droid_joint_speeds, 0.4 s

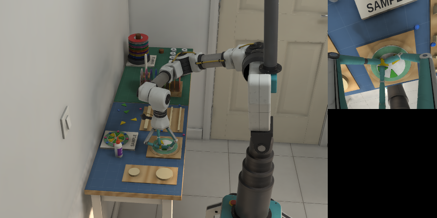R joints 75 21 -81 100 -109 95 28, 450 44 757, 1 0 -100, -65 -76 0, 12, tips 0 -11 166, 12 6 168, -11 6 167. Torso joints 269. Base. Camera 109 1666 2099, 16 -81 -56, -98 -20 0

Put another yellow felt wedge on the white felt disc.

[0.00, -0.01, 0.00, -0.01, 0.01, 0.01, 0.00, 0.90, 0.000, -0.005, 0.003, 0.008, 0.002, 0.001, -0.007, 0.003, 0.001, 0.000, 0.000, 0.000, 0.000]
